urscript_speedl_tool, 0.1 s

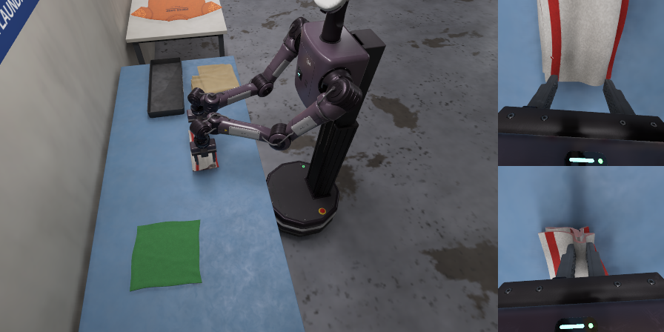R -253 1059 1046, -5 100 0, 97 5 23, 15. L -203 1046 825, -1 100 0, 97 1 22, 68. Base. Camera 1105, 0 80 60, 100 0 0

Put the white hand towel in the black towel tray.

speedl(in_tool([0.000, 0.000, 0.000, 0.00, 0.00, 0.00]), a=5) # right
rq_move(233) # right
speedl(in_tool([0.009, -0.004, 0.022, 0.00, 0.00, 0.00]), a=5) # left
rq_move(104) # left
set_base([0.000, 0.000, 0.00])
